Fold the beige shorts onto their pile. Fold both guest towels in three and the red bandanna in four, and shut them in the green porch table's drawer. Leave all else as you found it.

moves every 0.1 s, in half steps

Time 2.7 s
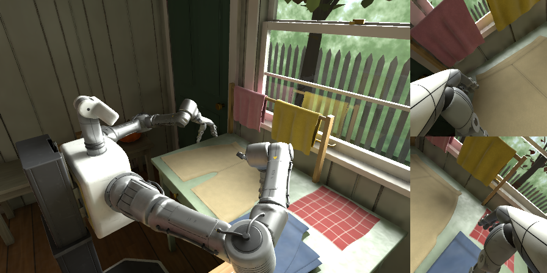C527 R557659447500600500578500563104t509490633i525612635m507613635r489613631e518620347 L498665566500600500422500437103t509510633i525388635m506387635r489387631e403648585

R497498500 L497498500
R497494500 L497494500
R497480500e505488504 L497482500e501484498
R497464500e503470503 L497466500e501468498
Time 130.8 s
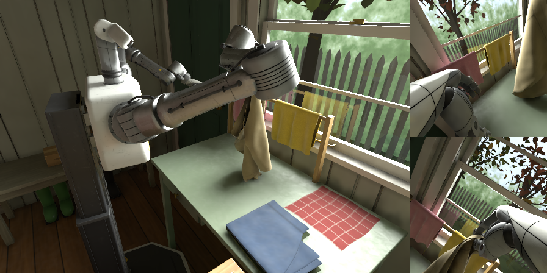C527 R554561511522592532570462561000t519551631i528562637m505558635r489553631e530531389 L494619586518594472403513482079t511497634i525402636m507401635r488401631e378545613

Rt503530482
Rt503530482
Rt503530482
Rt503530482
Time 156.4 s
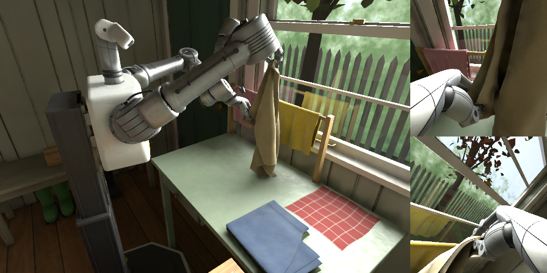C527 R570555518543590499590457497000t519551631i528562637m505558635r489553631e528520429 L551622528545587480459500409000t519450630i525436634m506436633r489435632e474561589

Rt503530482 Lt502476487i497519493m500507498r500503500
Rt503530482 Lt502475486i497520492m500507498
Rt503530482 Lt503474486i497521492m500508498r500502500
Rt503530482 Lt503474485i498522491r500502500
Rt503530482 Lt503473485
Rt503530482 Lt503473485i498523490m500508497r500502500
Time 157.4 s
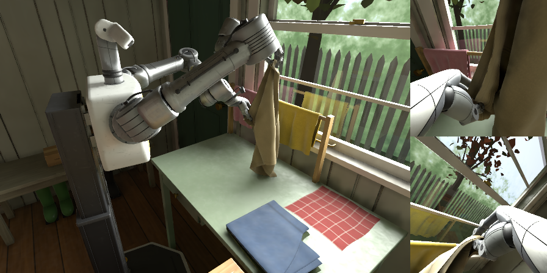C527 R570555518543590499590457497000t519551631i528562637m505558635r489553631e528520429 L551622528545587480459500409000t519447629i532440634m506438634r489440632e474561589

Rt503530482 Lt503475485i489519492m500510496r500502500
Rt503530482 Lt502475485
Rt503530482 Lt503475485i490520491
Rt503530482 Lt503475485i493524489m499511495
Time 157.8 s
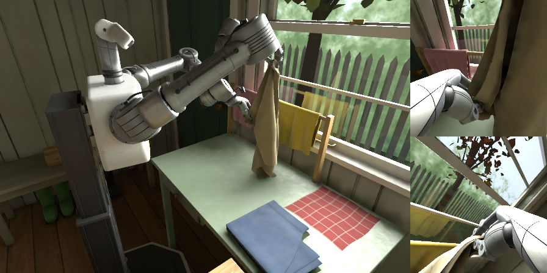C527 R570555518543590499590457497000t519551631i528562637m505558635r489553631e528520429 L551622528545587480459500409000t520446629i527436636m507438634r489442632e474561589

R497496495500498500500t503530482 L496494502503502500500t503475485r500501500
R497498487502492501500t503530482 L488484511506508499500t503475485i496527488
R498498480504484501500t503530482 L481472520509512502500t503474485
R501496474504482501500t503530482 L477462528510512503500t503474485m500508496
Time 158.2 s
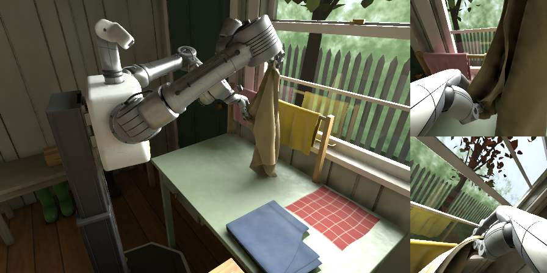C527 R570555517543590502590457502000t519551631i528562637m505558635r489553631e529521424 L549619531544588481455503411000t520446629i521433636m506440634r489443632e471558592

R500498469504482501500t503530482e506508445 L473454532510512503500t503475485
R501500467504482501500t503530482 L471448538509514502500t503475485
R500500469503482503500t503530482 L468446541509514502500t503475485e443458534
R501500467503480503500t503530482 L468444541510514503500t503475485
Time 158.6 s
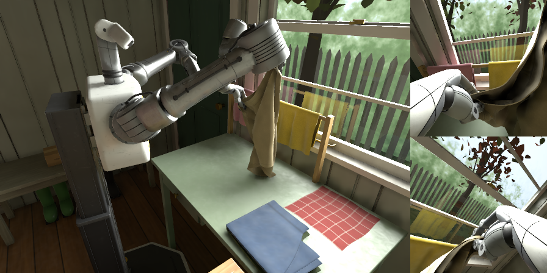C527 R571556511541591510590458513000t519551631i528562637m505558635r489553631e530523412 L543608539541590483446508416000t520446629i522433637m505440634r489443632e460550599

R501500467506480502500t503530482 L468444538510514503500t503475485
R501500467506482502500t503530482 L471444535509512502500t503475485
R501500467503482503500t503530482 L473444532510512503500t503475485
R500502472503482503500t503530482 L477442528512516502500t503475485
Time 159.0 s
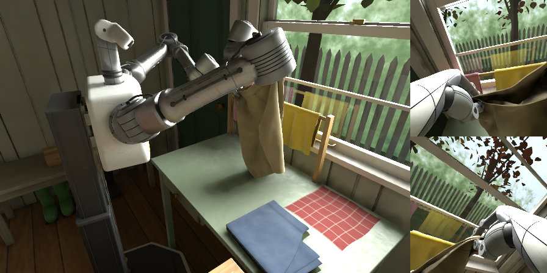C527 R571556504538591518588459525000t519551631i528562637m505558635r489553631e530527398 L537597547537592486438513423000t520445629i522433637m505440634r489443632e447542605

R499504473503482503500t503530482 L480442525511516499500t502475485e450470513
R499506473502482504500t503530482 L481438523513516497500t502475485e450466510
R497506472502482504500t503530482 L479436522513516497500t502475485
R497506472503482503500t503530482 L479432522513516497500t502475485
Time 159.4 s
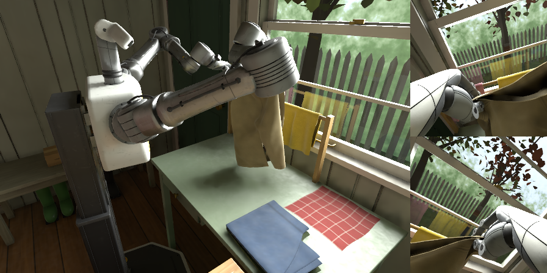C527 R571558500533591523585460535000t519551631i528562637m505558635r489553631e529530388 L533586552536593490430520431000t520445629i522433637m505440634r489443632e436535607

R497506472503482503500t503530482 L481434520513516497500t502475485
R499506473502482504500t503530482 L481436520513518497500t502475485
R499506476502482504500t503530482 L482440519513518497500t502475485
R498506477502482504500t503530482e487510466 L483444517513516497500t502475485i499529487
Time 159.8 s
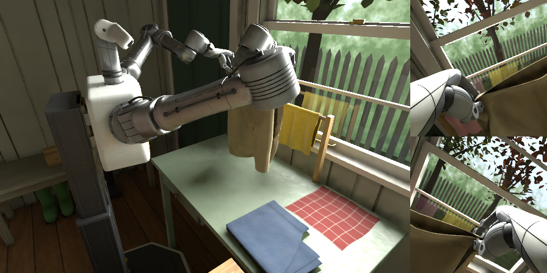C527 R571560494527592529580462547000t519551631i528562637m505558635r489553631e527534378 L529571557537593494421528445000t520445629i522433637m505440634r489443632e425532609

R499504479503482503500t503530482e486508467 L484450516513516497500t502475485
R501502480503482503500t503530482 L486458514513516497500t502475485
R501502483503486503500t503530482i492473487 L488470511511512499500t502475485
R503500487503494503500t503530483 L492484509t502475485
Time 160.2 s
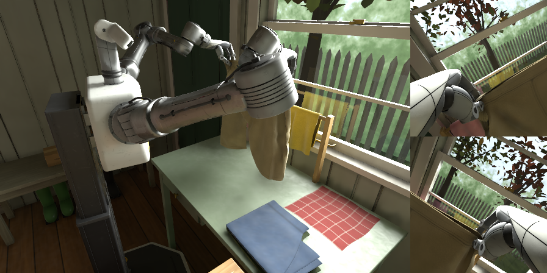C527 R570561492521592534573462557000t519552631i528562637m505557635r489553631e524535372 L527562559537593499416533458000t520445629i522433637m505440634r489443632e419530609

Rt503530483 Lt502475485
Rt503530483 Lt502476485
Rt503529482i492472487r500499500 L495500506498498499500t502476485
Rt503529482m501488494 L495498506t502476485
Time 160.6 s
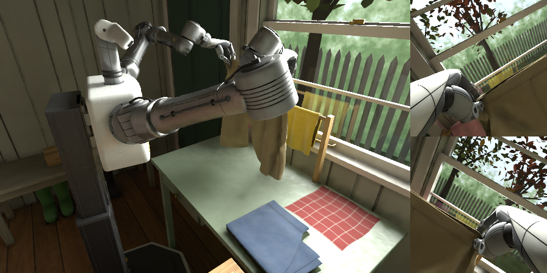C527 R571561492521592535573462557000t519552631i528563637m505558635r489553631e524535371 L527562560537593499415534459000t520445629i523432637m505440634r489443632e418530609

Rt503529482 Lt502476485
Rt503529482i492471486 Lt502476485
Rt503529482 Lt502476485
Rt503529482 Lt502476485
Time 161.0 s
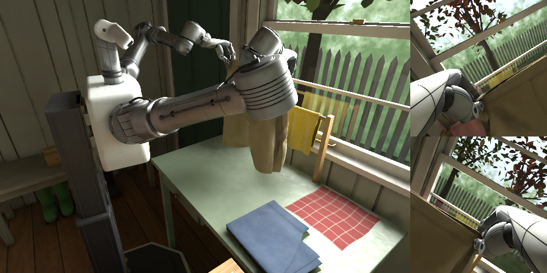C527 R570561491521591535573462557000t519553631i528563637m506558635r489552631e524535371 L527562560537593499415534459000t520445629i523432637m505440634r489443632e418530609

Rt503529482 Lt502476485
Rt503529482 Lt502476485
Rt503529482 Lt502476485
Rt503529482 Lt502476485
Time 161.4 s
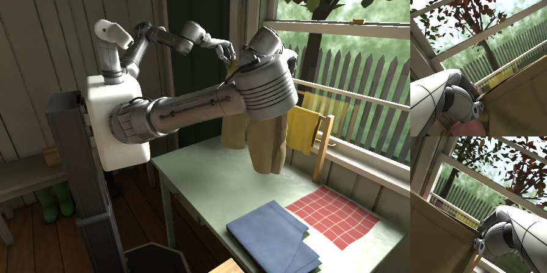C527 R571561491521592535573462557000t519553631i528563637m506558635r489552631e524535371 L527562560537593499415534459000t520445629i523432637m505440634r489443632e418530609

Rt503529482 Lt502476485
Rt503529482 Lt502476485
Rt503529482 Lt502476485
Rt503529482 Lt502476485
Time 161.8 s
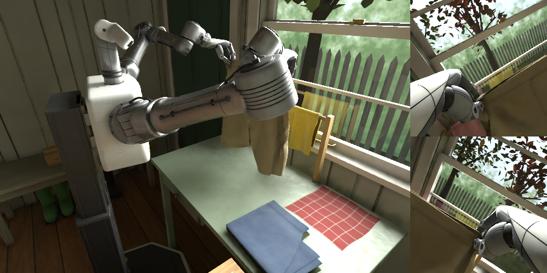C527 R570561491521592535573462557000t519553631i528563637m506558635r489552631e524535371 L527562560537593499415534459000t520445629i523432637m505440634r489443632e418530609

Rt503529482 Lt502476485
Rt503529482 Lt502476485
Rt503529482 Lt502476485
Rt503529482 Lt502476485
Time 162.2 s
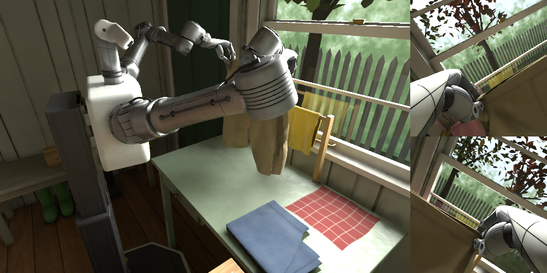C527 R570561491521592535573462557000t519553631i528563637m506558635r489552631e524535371 L527562560537593499415534459000t520445629i523432637m505440634r489443632e418530609

Rt503529482 Lt502476485
Rt503529482 Lt502476485
Rt503529482 Lt502476485
Rt503529482 Lt502476485
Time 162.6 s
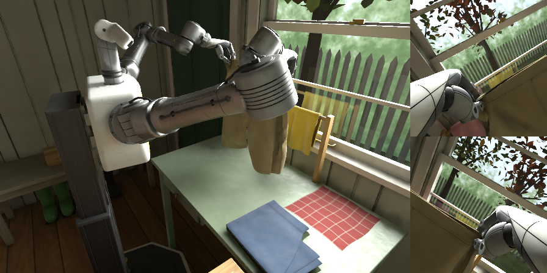C527 R570561491521592535573462557000t519553631i528563637m506558635r489552631e524535371 L527562560537593499415534459000t520445629i523432637m505440634r489443632e418530609

Rt503529482 Lt502476485
Rt503529482 Lt502476485
Rt503529482 Lt502476485
Rt503529482 Lt502476485
